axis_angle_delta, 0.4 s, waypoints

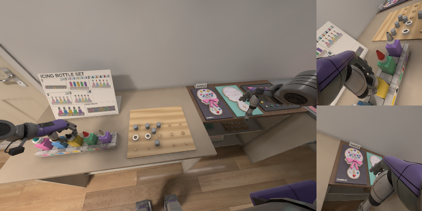R 332 -450 1062, 0 0 -100, 88 -48 0, 96, tips 15 -12 123, 21 106 124, 4 106 125, -13 107 122. L 380 384 936, 0 0 -100, -77 64 0, 24, tips 16 -25 125, 25 -65 125, 6 -64 125, -10 -42 56. Base. Camera 85 -13 1429, 65 -10 -75, -15 -99 0

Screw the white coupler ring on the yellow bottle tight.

right position: 0.0 0.0 0.0; thumb: 0.0 0.0 0.0
left position: 0.0 -0.1 -0.1; rotation: 0.00 -0.01 -1.00 40.4; gripper: 1.0; thumb: 0.3 -3.5 -1.3; index: -0.3 1.8 -0.7; middle: -0.1 1.5 -0.6; ring: 0.0 0.0 0.0
base: 0.0 0.0 0.0
